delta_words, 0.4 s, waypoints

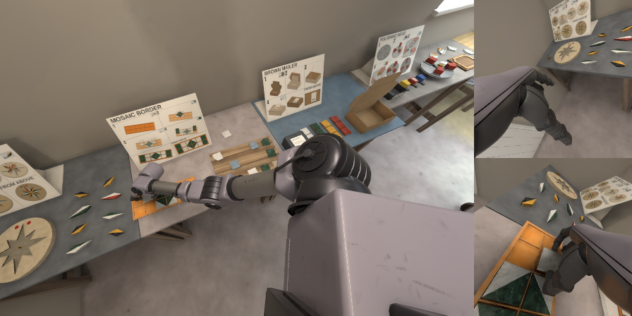R -444 828 239, 0 100 0, -97 0 -23, 26, tips 15 19 109, 23 75 110, 5 45 63, -12 43 56, -28 40 51. L -448 559 -246, 0 100 0, 98 0 -20, 72, tips 15 12 123, 26 -105 125, 5 -44 74, -11 -40 66, -27 -38 60. Base. Head -78 61. Camera 848, 0 88 48, 100 0 0

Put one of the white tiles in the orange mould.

R right 1 down 8 tipaway 0 close 15t502511497i499489496m500500500r500500500l500499501 L right 0t500500500i500501500m500500500r500500500l500500500 B500500500 E501500
